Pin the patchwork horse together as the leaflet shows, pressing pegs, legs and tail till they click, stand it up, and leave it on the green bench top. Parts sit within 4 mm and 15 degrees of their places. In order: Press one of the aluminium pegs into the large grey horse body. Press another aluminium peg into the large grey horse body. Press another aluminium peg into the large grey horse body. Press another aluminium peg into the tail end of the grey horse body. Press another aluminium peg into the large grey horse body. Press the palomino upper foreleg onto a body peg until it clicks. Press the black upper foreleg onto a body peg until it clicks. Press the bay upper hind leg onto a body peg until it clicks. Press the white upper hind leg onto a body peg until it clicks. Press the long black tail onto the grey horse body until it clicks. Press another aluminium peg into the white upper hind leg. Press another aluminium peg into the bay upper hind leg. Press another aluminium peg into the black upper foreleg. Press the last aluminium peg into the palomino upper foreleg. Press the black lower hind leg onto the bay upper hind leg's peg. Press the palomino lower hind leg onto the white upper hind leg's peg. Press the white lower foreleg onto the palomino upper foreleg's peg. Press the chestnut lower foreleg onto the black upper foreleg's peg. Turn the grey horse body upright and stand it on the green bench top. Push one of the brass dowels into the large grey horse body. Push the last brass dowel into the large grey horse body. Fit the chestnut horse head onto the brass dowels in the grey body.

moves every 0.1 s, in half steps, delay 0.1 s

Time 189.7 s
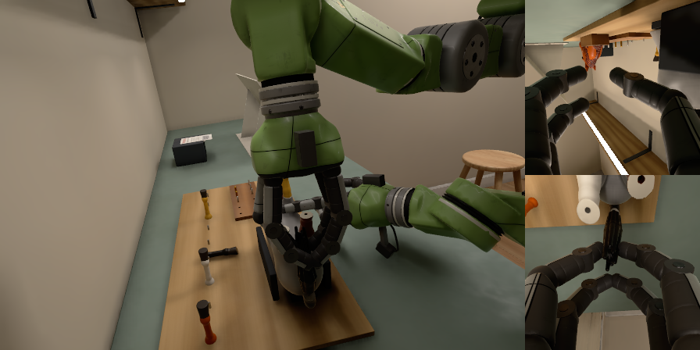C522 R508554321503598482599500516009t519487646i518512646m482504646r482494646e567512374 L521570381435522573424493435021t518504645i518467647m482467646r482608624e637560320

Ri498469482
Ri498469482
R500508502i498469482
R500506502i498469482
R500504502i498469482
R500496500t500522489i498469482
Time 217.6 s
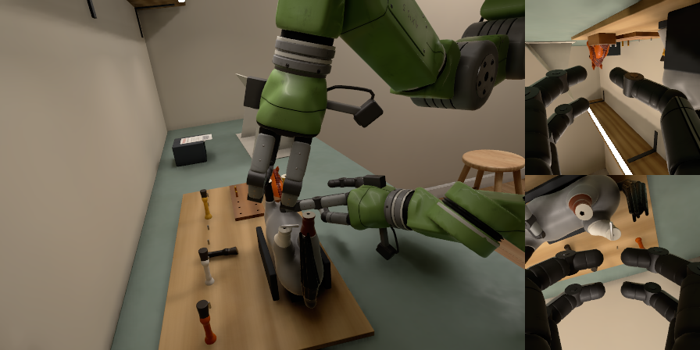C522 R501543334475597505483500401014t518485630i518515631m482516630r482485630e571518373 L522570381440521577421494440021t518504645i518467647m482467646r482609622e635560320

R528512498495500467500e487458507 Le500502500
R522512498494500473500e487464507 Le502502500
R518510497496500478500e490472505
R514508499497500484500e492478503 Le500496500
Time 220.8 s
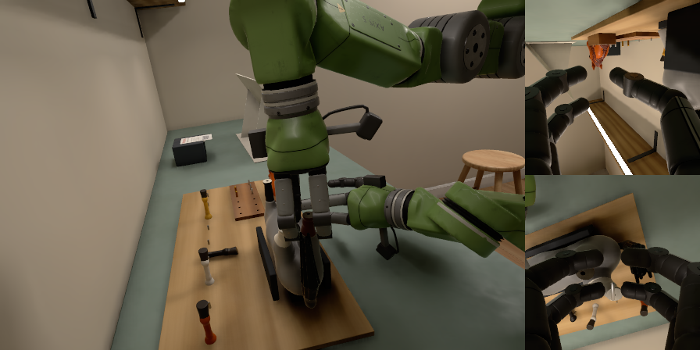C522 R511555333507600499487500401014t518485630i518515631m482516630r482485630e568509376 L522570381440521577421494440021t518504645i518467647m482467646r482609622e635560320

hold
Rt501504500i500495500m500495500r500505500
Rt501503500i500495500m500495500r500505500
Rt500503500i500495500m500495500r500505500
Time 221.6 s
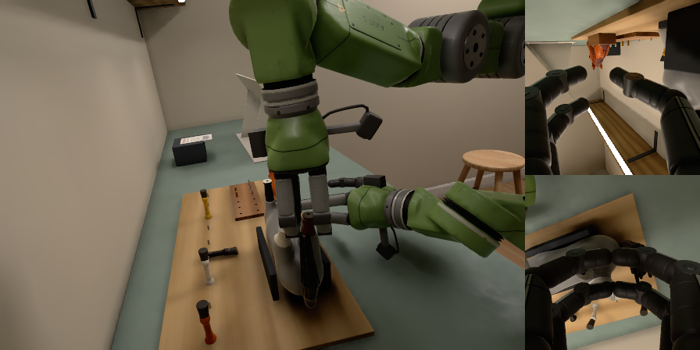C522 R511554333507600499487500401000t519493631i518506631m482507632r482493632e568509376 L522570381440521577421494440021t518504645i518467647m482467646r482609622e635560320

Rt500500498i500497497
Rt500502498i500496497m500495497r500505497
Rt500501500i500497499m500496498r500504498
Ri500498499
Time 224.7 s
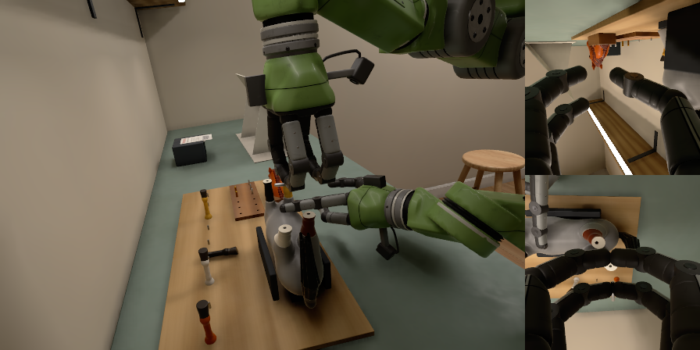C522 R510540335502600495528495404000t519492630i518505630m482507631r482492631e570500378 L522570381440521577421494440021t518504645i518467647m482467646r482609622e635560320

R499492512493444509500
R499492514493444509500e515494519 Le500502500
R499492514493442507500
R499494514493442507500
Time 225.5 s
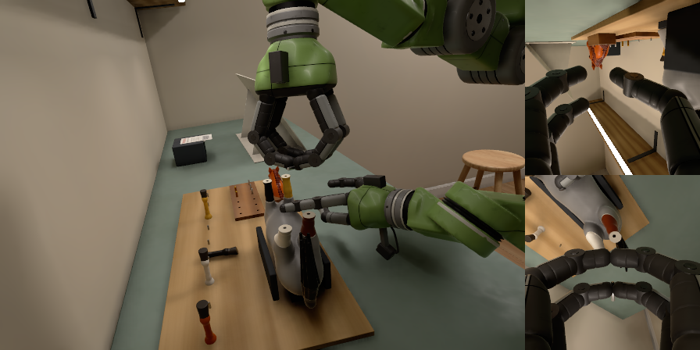C522 R510536341497599484591496460000t519492630i518505630m482507631r482492631e575500385 L522570381440521577421494440021t518504645i518467647m482467646r482609622e635560320

R499494512499444510500e502502506
R499496512505444512500e506500502
R499498510511446515500e506500496
R499498508517448517500e513502493
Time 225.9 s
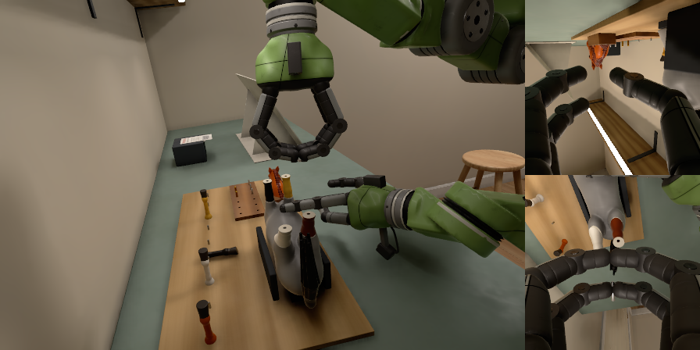C522 R509535343496599484600504500000t519492630i518505630m482507631r482492631e575501387 L522570381440521577421494440021t518504645i518467647m482467646r482609622e635560320

R499500508521450520500e517502491
R501500510522450520500e519512493 Le500498500
R501500510522450520500e521518494
R501502510521454518500e518526495 Le500502500
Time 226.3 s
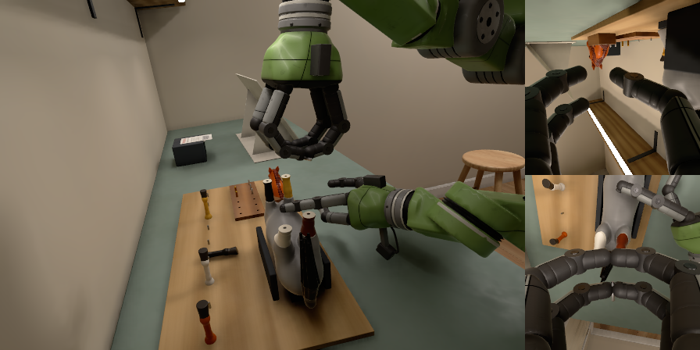C522 R509535345486599495591515539000t519492630i518505630m482507631r482492631e578502386 L522570381440521577421494440021t518504645i518467647m482467646r482609622e635560320

R500502506513472511500
R498500502504490504500
hold
R500500500500500500500
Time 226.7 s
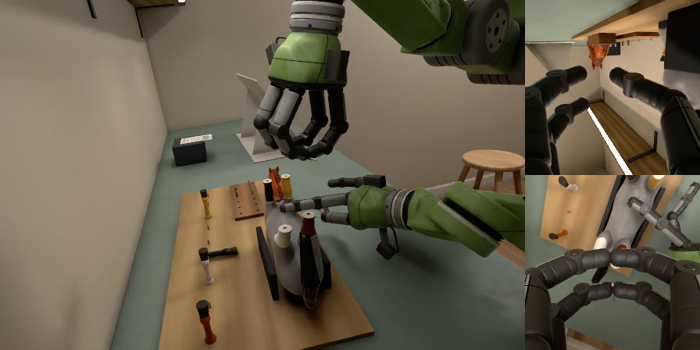C522 R509535346479598499582518555000t519492630i518505630m482507631r482492631e581505385 L522570381440521577421494440021t518504645i518467647m482467646r482609622e635560320

R500500502502496502500
R500502504509480509500e510512501 Le500498500
R499502508517462515500e516530499 Le498498500
R501502510521452520500e522538502 Le502500500
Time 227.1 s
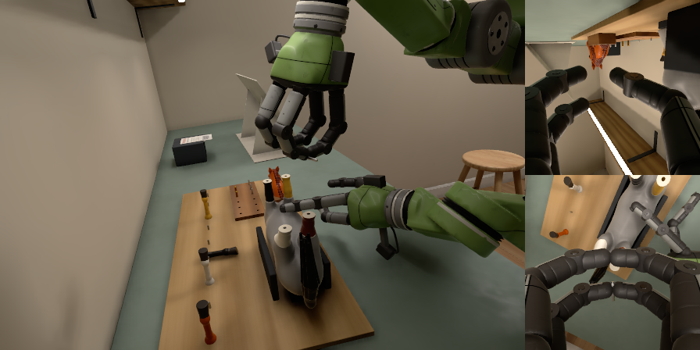C522 R509535347473596502571518568000t519492630i518505630m482507631r482492631e583508385 L522570381440521577421494440021t518504645i518467647m482467646r482609622e635560320

R501502512522450520500e526542506 Le500500500
R501502512522450520500e531536509
R501502512522450520500e529540512 Le500502500
R501502512522450520500e531542516 Le500498500
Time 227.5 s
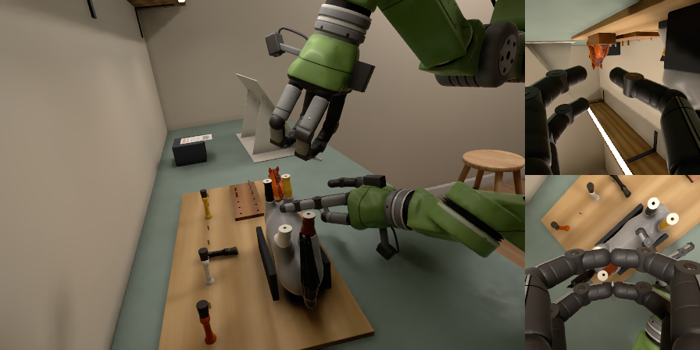C522 R509535350459591505543515589000t519492630i518505630m482507631r482492631e587514386 L522570381440521577421494440021t518504645i518467647m482467646r482609622e635560320

R499502512520452522500
R499504514518456526500
R498506520516462531500
R498508528511472539500
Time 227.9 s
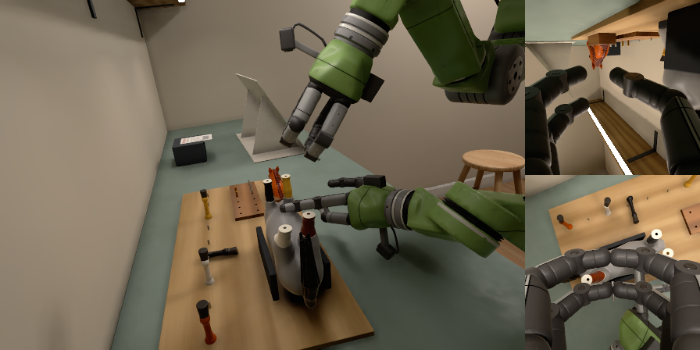C522 R509535353440580500504504600000t519492630i518505630m482507631r482492631e598526393 L522570381440521577421494440021t518504645i518467647m482467646r482609622e635560320

R495512534504482546500
R495512538500488552500
R495512540495490558500
R493514540493492560500
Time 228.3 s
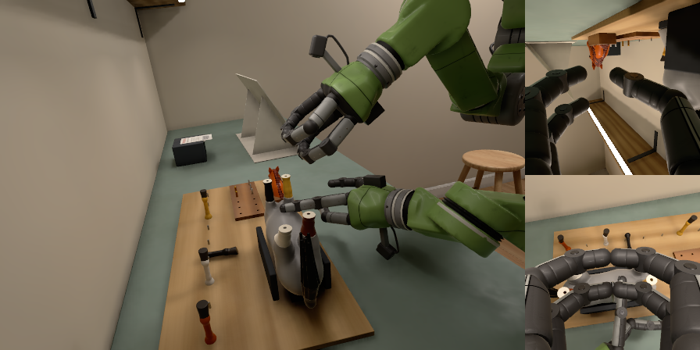C522 R507536359418557493493501600000t519492630i518505630m482507631r482492631e610537402 L522570381440521577420494440021t518504645i518467647m482467646r482609622e635560320

R493516542493492558500
R491516541493492558500
R491514539493492558500
R491514531494494550500
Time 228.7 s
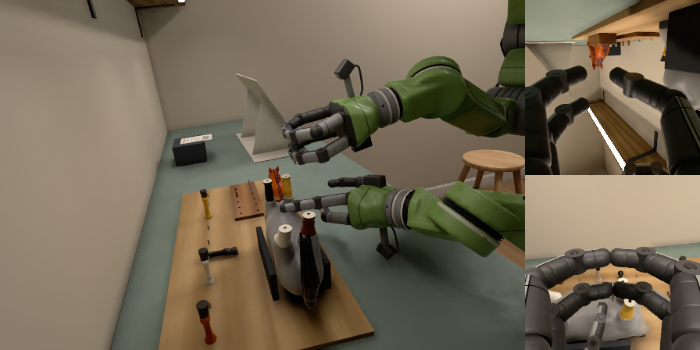C522 R506538369402513485485501599000t519492630i518505630m482507631r482492631e631549417 L522570381440521577420494440021t518504645i518467647m482467646r482609622e635560320

R492514521495494536500
R493516511498496520500
R496518504499498510500
R496514502
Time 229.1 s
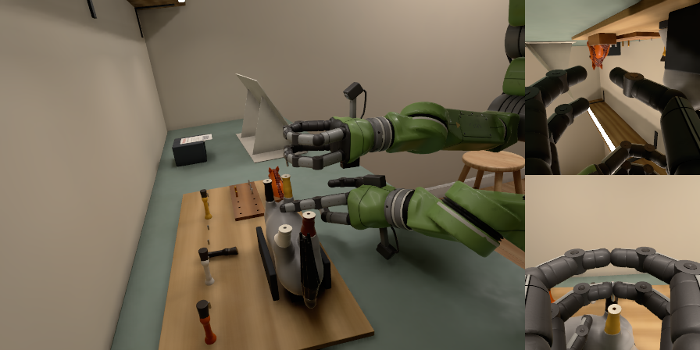C522 R505540372402495482482500598000t519492630i518505630m482507631r482492631e635552417 L522570381440521577420494440021t518504645i518467647m482467646r482609622e635560320

R496510502
hold
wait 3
R498502498
R498504498
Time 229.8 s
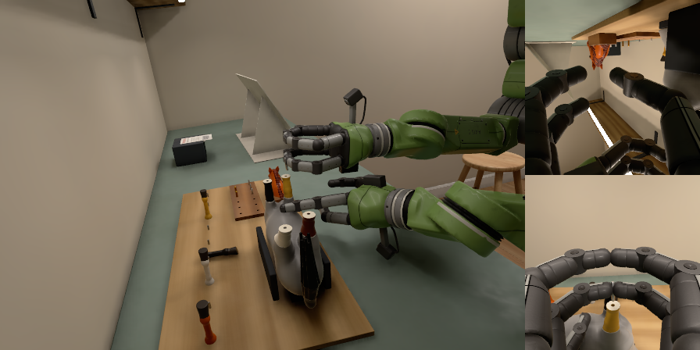C522 R505541372402494482482500598000t519492630i518505630m482507631r482492631e635553417 L522570381440521577420494440021t518504645i518467647m482467646r482609622e635560320

hold
R496502498
hold
hold
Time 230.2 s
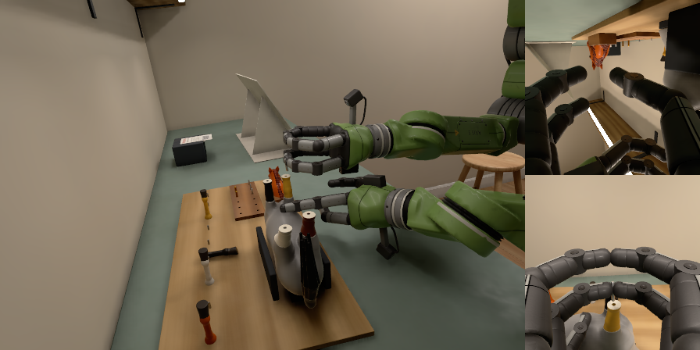C522 R505542372402494482482500598000t519492630i518505630m482507631r482492631e635554417 L522570381440521577420494440021t518504645i518467647m482467646r482609622e635560320

R500506502
R500510502
R498508500
R498506500
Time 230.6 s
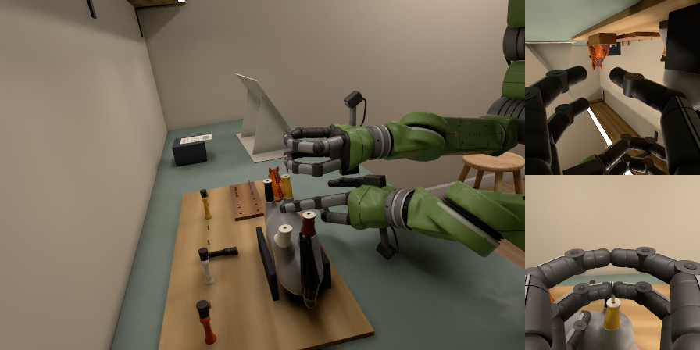C522 R505543372402494482482500598000t519492630i518505630m482507631r482492631e635554417 L522570381440521577420494440021t518504645i518467647m482467646r482610622e635560320

R498506500
R498506500
hold
R498504498
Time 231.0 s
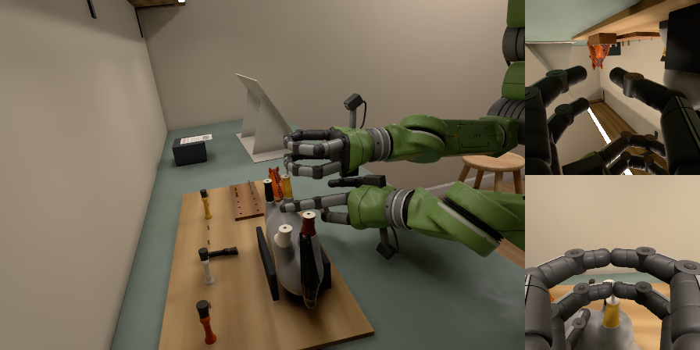C522 R505544372402494482482500598000t519492630i518505630m482507631r482492631e635554417 L522570381440521577420494440021t518504645i518467647m482467646r482610622e635560320

R498506498
hold
R496504500
hold
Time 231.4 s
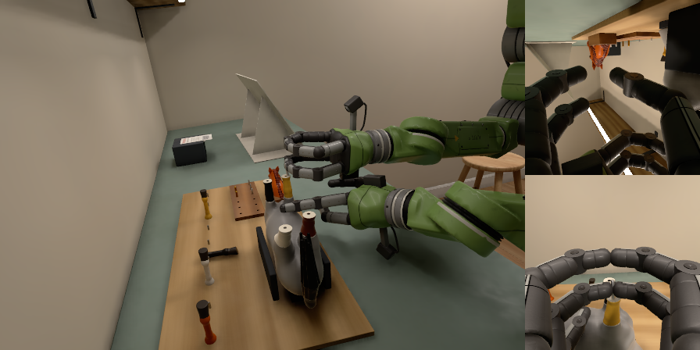C522 R505544372402494482482500598000t519492630i518505630m482507631r482492631e635554418 L522570381440521577420494440021t518504645i518467647m482467646r482610622e635560320

hold
hold
R498500500
R498498500
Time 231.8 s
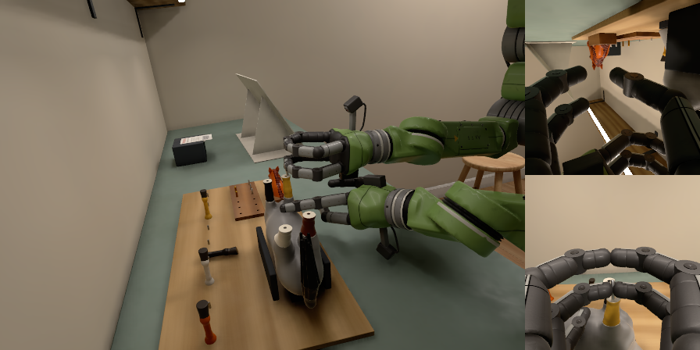C522 R505544372402494482482500598000t519492630i518505630m482507631r482492631e635554417 L522570381440521577420494440021t518504645i518467647m482467646r482610622e635560320

R498496500
R498494500
R498490498
R498488498
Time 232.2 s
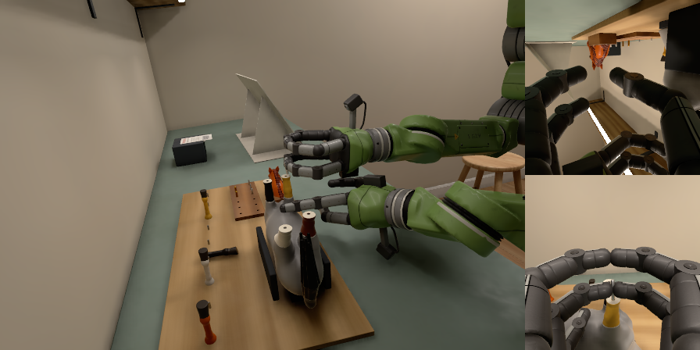C522 R505543372402494482482500598000t519492630i518505630m482507631r482492631e635554417 L522570381440521577420494440021t518504645i518467647m482467646r482610622e635560320

R498492500
hold
hold
hold
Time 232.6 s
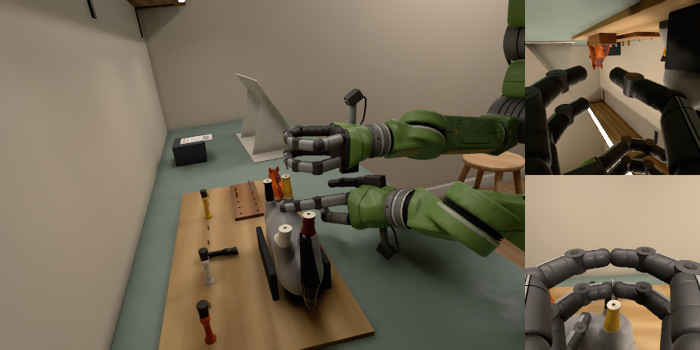C522 R505541372402494482482500598000t519492630i518505630m482507631r482492631e635553417 L522570381440521577420494440021t518504645i518467647m482467646r482610622e635560320

R496508498 Lr500497503
R494514498
R494512500
R496508500 Lr500498502
hold
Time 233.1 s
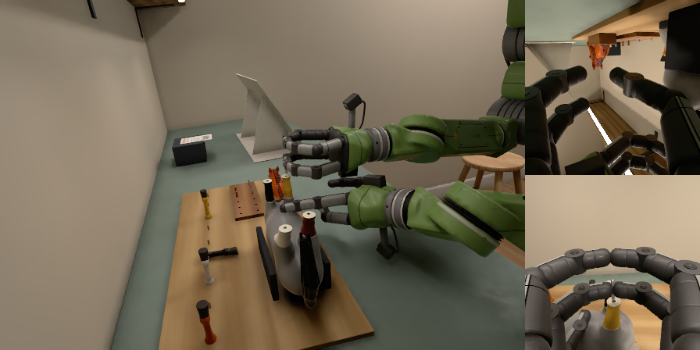C522 R505543372402494482482500598000t519492630i518505630m482507631r482492631e634554417 L522570381440521577420494440021t518504645i518467647m482467646r482609622e635560320

R498506498
R498506500
R498506500
hold
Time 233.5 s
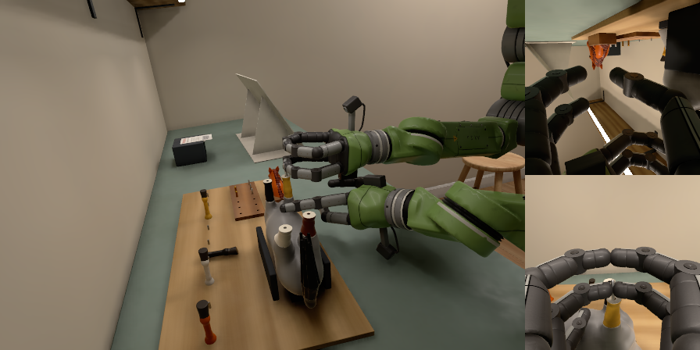C522 R505544372402494482482500598000t519492630i518505630m482507631r482492631e634554417 L522570381440521577421494440021t518504645i518467647m482467646r482609622e635560320

R498506500
hold
hold
hold
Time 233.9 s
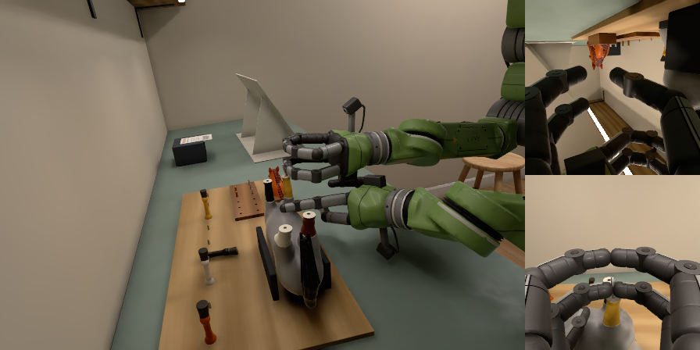C522 R505545372402494482482500598000t519492630i518505630m482507631r482492631e635555417 L522570381440521577420494440021t518504645i518467647m482467646r482609622e635560320

R498500500
R498498500
R498496500
R498494500
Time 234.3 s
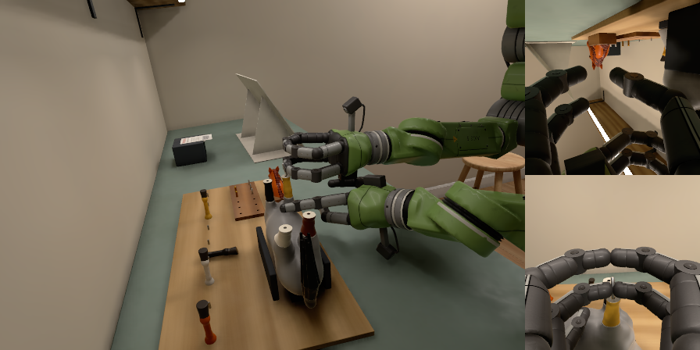C522 R505544372402494482482500598000t519492630i518505630m482507631r482492631e635554417 L522570381440521577421494440021t518504645i518467647m482467646r482609622e635560320

R498490498
R498488498
R498492500
hold
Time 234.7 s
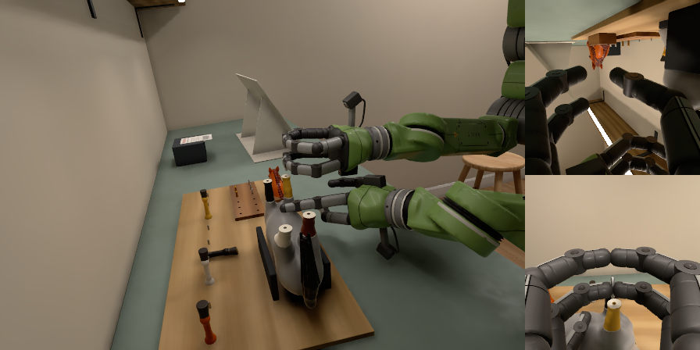C522 R505542372402494482482500598000t519492630i518505630m482507631r482492631e634554417 L522570381440521577421494440021t518504645i518467647m482467646r482609622e635560320

hold
hold
R498508504
R499516508
R500516506
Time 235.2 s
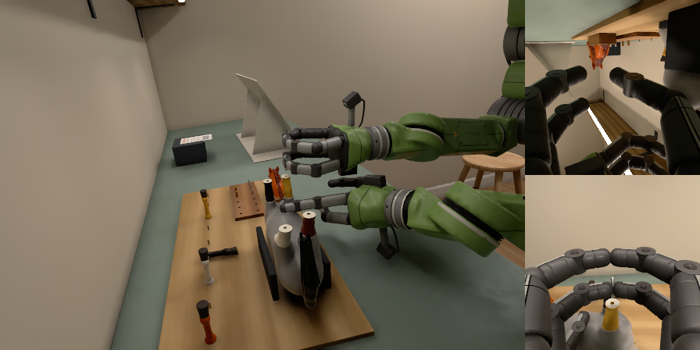C522 R505544373402494482482500598000t519492630i518505630m482507631r482492631e635554417 L522570381440521577421494440021t518504645i518467647m482467646r482609622e635560320

R498508502
R496506500
hold
R498504500
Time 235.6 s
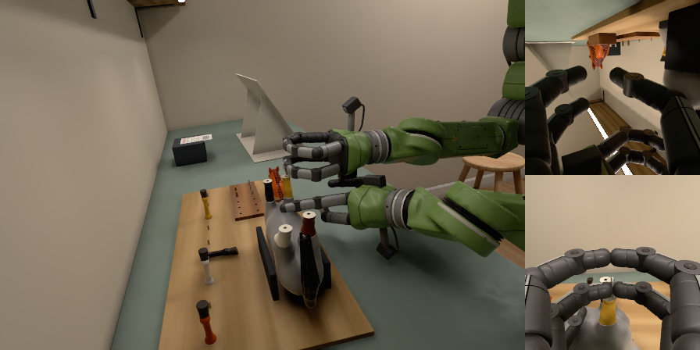C522 R505545373402494482482500598000t519492630i518505630m482507631r482492631e635554417 L522570381440521577421494440021t518504645i518467647m482467646r482609622e635560320

R498506500
R498508500
R498506500
hold
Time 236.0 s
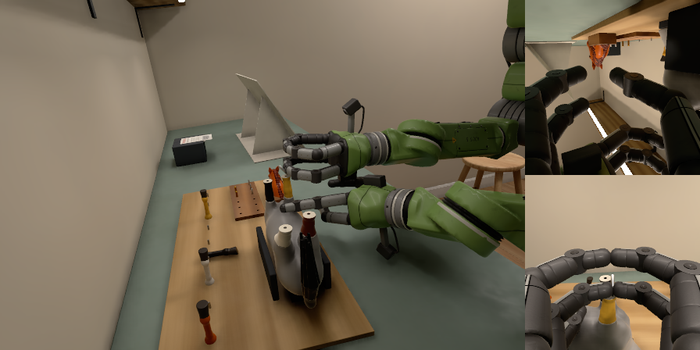C522 R505546373402494482482500598000t519492630i518505630m482507631r482492631e635554417 L522570381440521577421494440021t518504645i518467647m482467646r482609622e635560320

hold
hold
Rm500497498
Rt500499500i500500499m500499499r500502499
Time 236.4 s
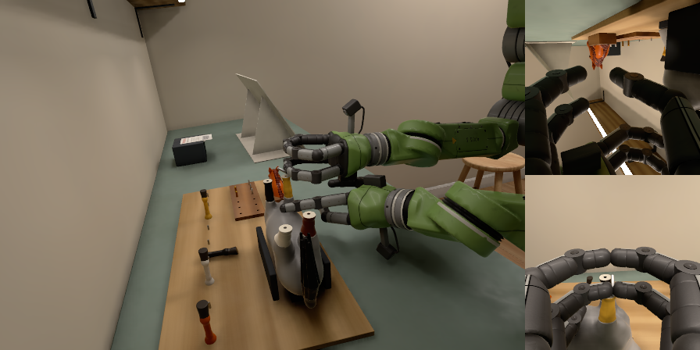C522 R505546373402494482482500598000t519492630i518505630m482507631r482492631e635555417 L522570381440521577421494440021t518504645i518467647m482467646r482609622e635560320

Rt500496500i500505500m500503499r500497499
Rt500493501i500509501m500507500r500493500
Ri500509501m500508500r500492500
hold
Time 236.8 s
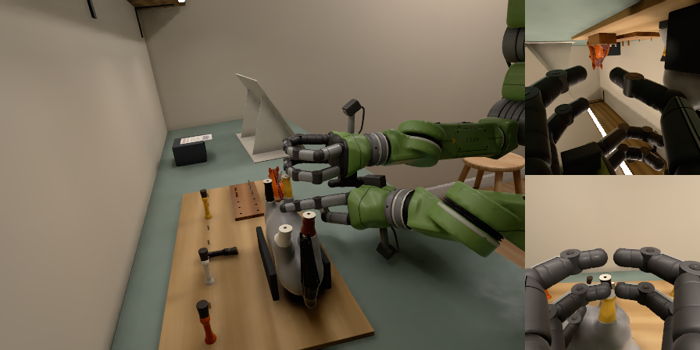C522 R505546373402494482482500598007t519487631i518511630m482511630r482489630e635555417 L522570381440521577421494440021t518504645i518467647m482467646r482609622e635560320

Rt500498500
hold
hold
hold
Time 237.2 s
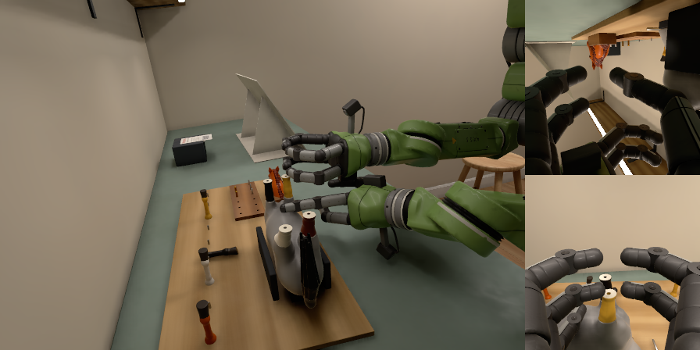C522 R505546373402494482482500598015t519485631i518515631m482515631r482485630e635555417 L522570381440521577421494440021t518504645i518467647m482467646r482609622e635560320

hold
hold
hold
hold
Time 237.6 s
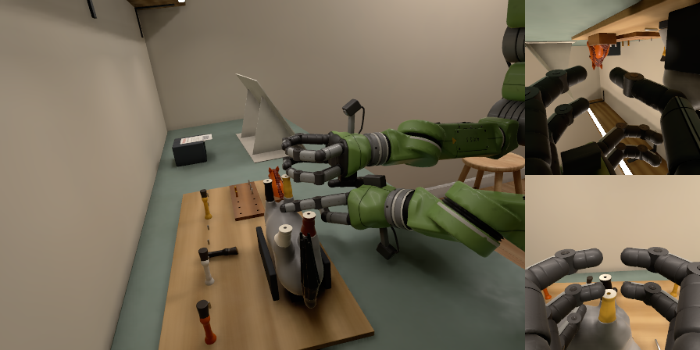C522 R505546373402494482482500598015t519484631i518515631m482515631r482484630e635555417 L522570381440521577421494440021t518504645i518467647m482467646r482609622e635560320

hold
hold
hold
hold
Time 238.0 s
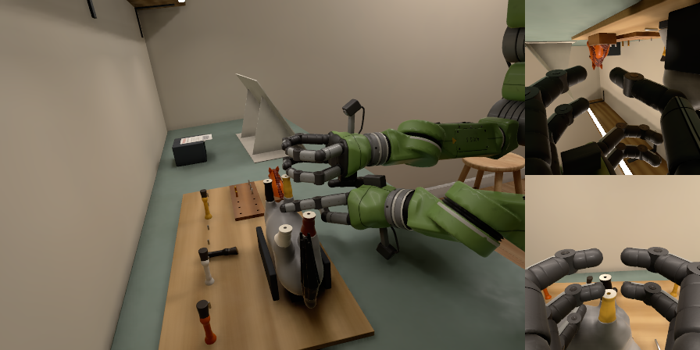C522 R505546373402494482482500598015t519484631i518515631m482515631r482484630e635555417 L522570381440521577421494440021t518504645i518467647m482467646r482609622e635560320

hold
hold
hold
hold
R498498500t500497500i500504500m500503500r500497500
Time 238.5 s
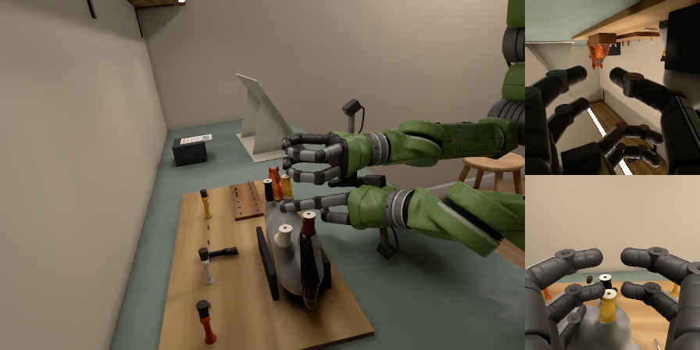C522 R505546373402494482482500598015t519484631i518515631m482515631r482484630e635555417 L522570381440521577421494440021t518504645i518467647m482467646r482609622e635560320

R498492500t500491500i500509500m500509500r500491500
R498478500i500509500
R496466500498502498500
R494472506491512487500
